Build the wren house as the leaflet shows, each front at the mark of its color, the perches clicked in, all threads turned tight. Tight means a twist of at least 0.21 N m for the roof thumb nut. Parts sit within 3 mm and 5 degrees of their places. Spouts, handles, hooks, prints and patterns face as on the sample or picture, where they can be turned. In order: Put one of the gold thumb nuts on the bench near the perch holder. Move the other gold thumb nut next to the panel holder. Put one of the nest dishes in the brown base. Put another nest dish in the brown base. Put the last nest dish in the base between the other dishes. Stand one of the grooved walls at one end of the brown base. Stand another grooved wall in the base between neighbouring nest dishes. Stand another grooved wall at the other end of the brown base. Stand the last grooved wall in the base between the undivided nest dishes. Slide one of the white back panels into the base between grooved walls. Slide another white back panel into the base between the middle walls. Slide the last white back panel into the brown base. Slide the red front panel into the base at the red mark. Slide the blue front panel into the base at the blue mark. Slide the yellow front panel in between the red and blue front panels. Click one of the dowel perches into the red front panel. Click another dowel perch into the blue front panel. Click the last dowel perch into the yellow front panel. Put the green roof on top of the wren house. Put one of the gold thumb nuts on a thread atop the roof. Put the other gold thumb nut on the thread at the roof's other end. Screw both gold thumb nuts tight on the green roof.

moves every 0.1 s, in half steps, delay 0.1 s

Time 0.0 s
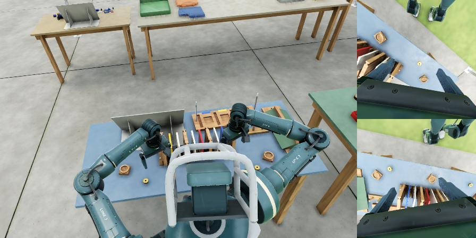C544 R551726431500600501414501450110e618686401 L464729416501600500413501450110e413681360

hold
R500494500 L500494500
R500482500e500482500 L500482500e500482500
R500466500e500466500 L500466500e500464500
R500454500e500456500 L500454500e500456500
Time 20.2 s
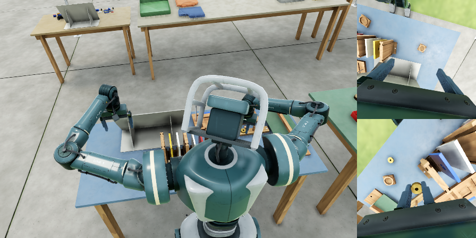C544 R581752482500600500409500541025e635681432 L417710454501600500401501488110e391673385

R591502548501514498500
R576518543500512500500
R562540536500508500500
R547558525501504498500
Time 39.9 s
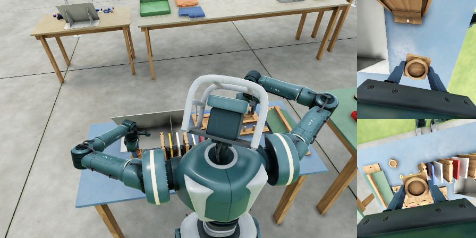C544 R574717475499600500401499487057e634669432 L432764462501600501498501400057e397686399

L585416521498490499500
L583418520498490499500
L585416521500492500500
L585416521500492500500
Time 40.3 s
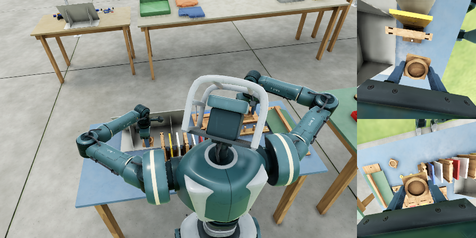C544 R573717475499600500401500487057e634669432 L450746467501600500505500400057e403681410

L584416523500490500500
L582418522500490500500e552462553
L576424519500492500500e551456545
R500500500e500494497 L568432517501494498500e546464538
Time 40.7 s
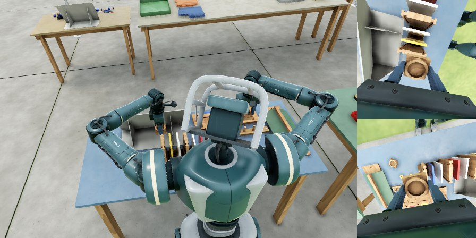C544 R573717475499600500401500487057e634669432 L469727471500600500511500401057e414672421

L548452513500494500500
L529470509500496500500
R500500500500498500500 L514486505
R500500500 L507494501
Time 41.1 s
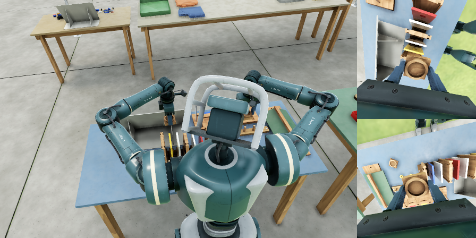C544 R573717475499600500401499486057e634668432 L478718474501600500515500401057e420669425

L503498500
hold
hold
B500500501
B500502505
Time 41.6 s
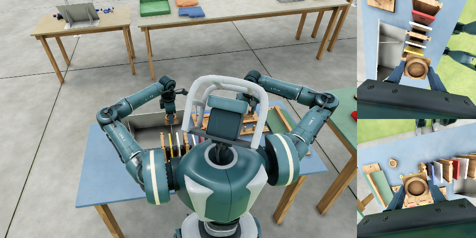C544 R573717475499600500401499486057e634668432 L479718474501600500515500401057e420669425

B500506513
L497500500 B500511523
B500515532
B500519541
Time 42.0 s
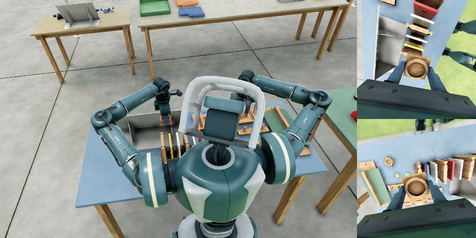C544 R562717478499600500402499479057e625668438 L467718470500600500521500402057e412669418

B500522549
B499526556
B499529562
B499531568
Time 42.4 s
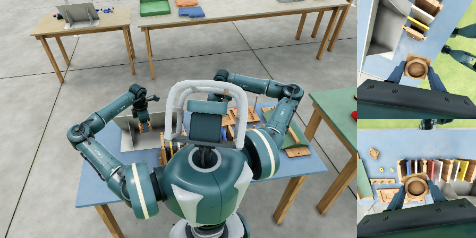C544 R530717480499600500407499463057e599668452 L438718457501600500537500407057e393669396

B499533573
B498535576
B498535578
B498536580
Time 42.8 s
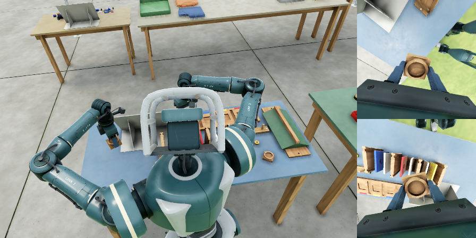C544 R487717475499600500418499443057e561668463 L403718431501600500558500418057e373669362

B499536581
B499536579
B498535576
B498534573
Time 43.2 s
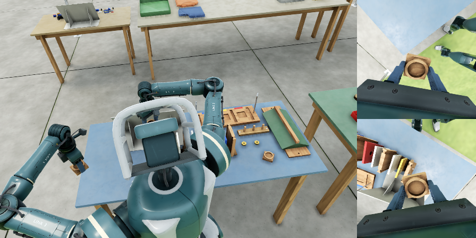C544 R444717459499600500434499425057e519668466 L373718397501600501576500435057e361669322

B499532570
B499529564
B499526558
B500523551
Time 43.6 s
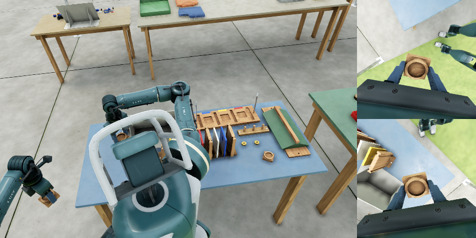C544 R413717439500600500451500413057e485668460 L356718363500600501587500451057e358669287

B500519543
B500515535
B500511525
B500508516
